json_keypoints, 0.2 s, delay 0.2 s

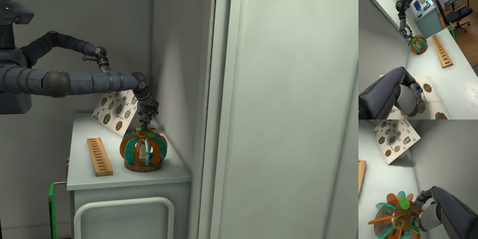R 611 -285 1150, 0 -1 -100, 61 79 -1, 30, tips 15 24 125, 23 69 125, 6 70 125, -10 40 66, -21 39 60. L 500 220 1181, 0 0 -100, -34 94 0, 0, tips 21 -44 80, 17 -48 125, 6 -43 74, -10 -40 66, -22 -39 59. Base. Camera 306 -1689 1592, 30 91 -28, 95 -30 5
{"right": {"points": [611.1, -284.0, 1270.1, 595.7, -304.7, 1150.2, 626.3, -264.7, 1150.0], "thumb": [14.5, 24.2, 124.6], "index": [23.4, 69.4, 125.3], "middle": [6.0, 69.6, 124.9], "ring": [-9.9, 40.3, 65.8], "little": [-21.3, 39.3, 59.8]}, "left": {"points": [499.8, 219.7, 1301.1, 496.1, 229.2, 1181.1, 503.0, 210.4, 1181.1], "thumb": [21.4, -44.1, 80.4], "index": [17.1, -48.3, 124.7], "middle": [6.3, -43.3, 74.2], "ring": [-10.2, -39.8, 66.2], "little": [-21.9, -38.6, 59.4]}, "base": [0.0, 0.0, 0.000]}

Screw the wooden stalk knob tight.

{"right": {"points": [611.4, -282.9, 1269.9, 615.9, -308.6, 1150.1, 607.5, -258.8, 1149.7], "thumb": [14.7, 24.2, 124.7], "middle": [6.0, 69.4, 124.7], "little": [-21.2, 39.5, 59.5]}, "left": {"points": [500.1, 220.3, 1300.7, 496.3, 229.8, 1180.7, 503.2, 211.0, 1180.7], "thumb": [22.0, -44.7, 81.1], "index": [17.0, -48.2, 125.0], "ring": [-9.4, -39.5, 66.7], "little": [-21.8, -38.6, 59.3]}}
